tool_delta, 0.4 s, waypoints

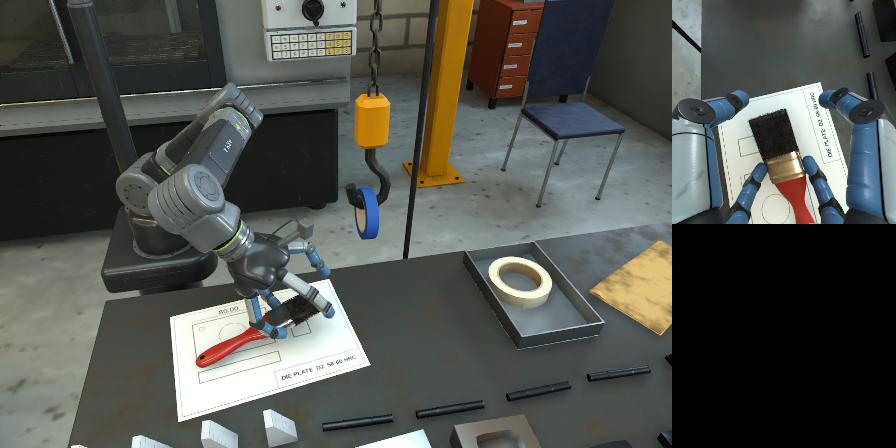R -56 549 526, 56 83 5, -52 40 -76, 101, tips 0 -62 146, 62 0 147, -9 55 147, -61 18 145. Camera 1608, 0 60 80, 100 0 0

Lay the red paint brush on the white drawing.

R545472442500500500503t500500500i500500499m503503500r505491502
